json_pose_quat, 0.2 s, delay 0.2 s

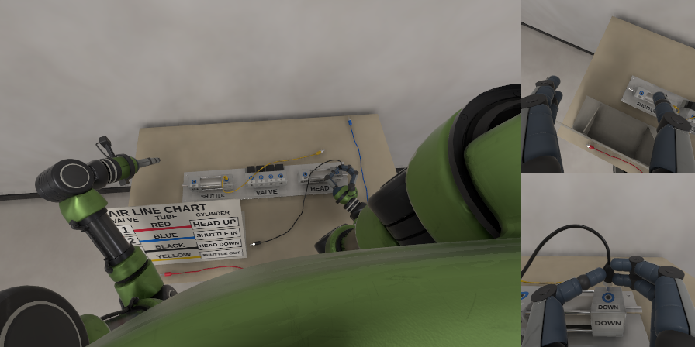R 372 -444 956, 97 -25 3, -25 -96 11, 6, tips 0 -11 128, 12 12 131, -12 12 131. L 490 247 1174, 47 13 -87, 9 -99 -10, 126, tips 0 75 145, 12 -74 147, -12 -74 147. Base. Head -19 67. Camera 88 -20 1822, 38 -13 -92, -32 -95 0
{"right": {"position": [0.372, -0.444, 0.956], "rotation": [0.128, 0.693, -0.051, 0.708], "gripper": 0.006, "thumb": [0.000, -0.011, 0.128], "index": [0.012, 0.012, 0.131], "middle": [-0.012, 0.012, 0.131]}, "left": {"position": [0.490, 0.247, 1.174], "rotation": [0.058, -0.967, -0.034, -0.245], "gripper": 0.126, "thumb": [0.000, 0.075, 0.145], "index": [0.012, -0.074, 0.147], "middle": [-0.012, -0.074, 0.147]}, "base": [0.000, 0.000, 0.000], "head": [-0.329, 1.162]}

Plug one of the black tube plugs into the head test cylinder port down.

{"right": {"position": [0.368, -0.443, 0.953], "rotation": [0.129, 0.690, -0.051, 0.710], "gripper": 0.000, "thumb": [0.000, -0.002, 0.123], "index": [0.012, 0.003, 0.126], "middle": [-0.012, 0.004, 0.127]}}
